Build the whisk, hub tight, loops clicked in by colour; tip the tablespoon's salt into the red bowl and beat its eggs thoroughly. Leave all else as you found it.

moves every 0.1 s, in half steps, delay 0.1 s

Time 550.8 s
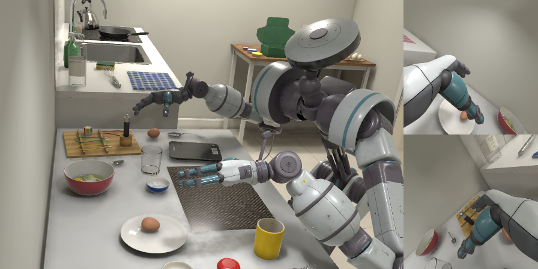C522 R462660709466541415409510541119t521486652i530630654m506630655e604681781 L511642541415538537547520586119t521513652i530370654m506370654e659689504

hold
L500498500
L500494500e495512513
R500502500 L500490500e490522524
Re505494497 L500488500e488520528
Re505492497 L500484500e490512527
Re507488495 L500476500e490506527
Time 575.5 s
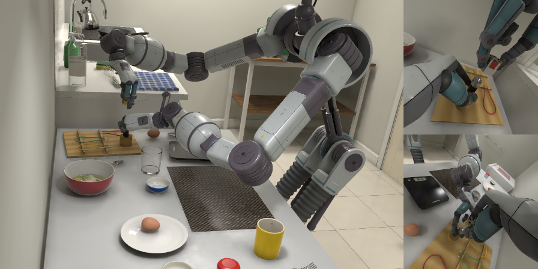C522 R438647696500600500554500416013t521535653i523581654m509556579e505624779 L439674695456558569584501554008t523463653i524426655m509444578e555649581

R499500496500450500500e465442488 Lt502479494i503520493
R499500498500438500500e455420488 Lt502484496i502516495
R499498498500432500500e453414479
R499498498502432499500e456416473
R500498497502436499500t502520494e461422469 Lt502483495
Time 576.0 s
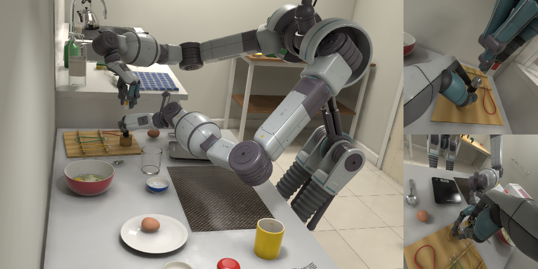C522 R438647696499600500586500448013t523535653i523581654m509556579e496609776 L439674695456558569584500554008t523464653i524426655m509444578e555649581

R500500497502442499500e467432472
R499498498500458500500e478444479
R499500498500472500500e486458488
hold
hold
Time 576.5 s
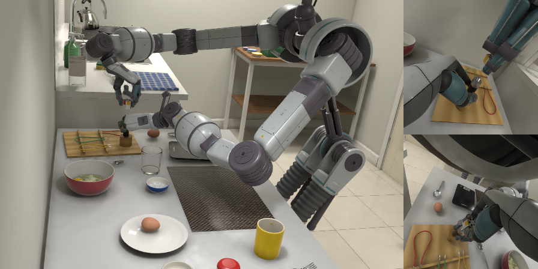C522 R438647695500600500600500490013t523535653i523581654m509556579e489593770 L439674695456557569584501554008t523464653i524426655m509444578e555649581

hold
R500498500
hold
R500502500t501520494i503480494e498492501
R500506500e498488501
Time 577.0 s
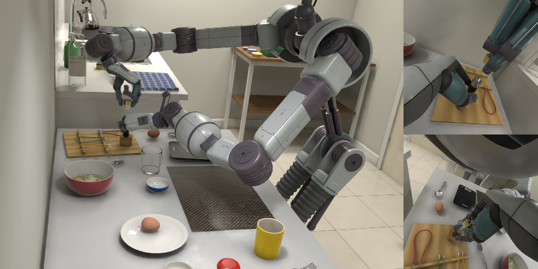C522 R438647695500600500600500492013t523535653i523581654m509556579e489592770 L439674695456558569584500554008t523464653i524426655m509444578e555649581

R498512501499500498500e497488500
R500516500e496490498
R500520500499500498500e496494498
R497518500499500498500e498494497 Lt501483495i503516494
R499518498e497494495
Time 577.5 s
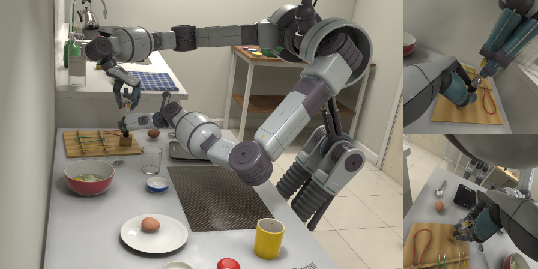C522 R438650695501600499600499492013t522535653i523581654m509556579e488590770 L439674695456558569584500554008t523464653i524426655m509444578e555649581

R499516498e498492497
R500514500e499496498
R500510500e499500498
R500508500
R500508500
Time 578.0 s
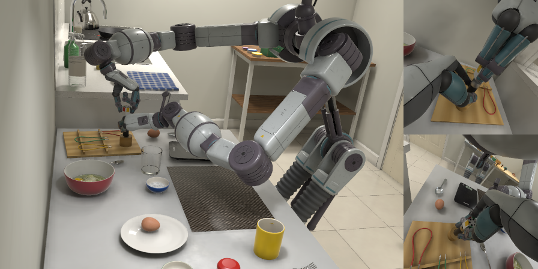C522 R438654695502600499600498492013t522535653i523581654m509556579e487589769 L439674695456558569584500554008t522463653i524426655m509444578e555649581

hold
R500504500
hold
hold
hold
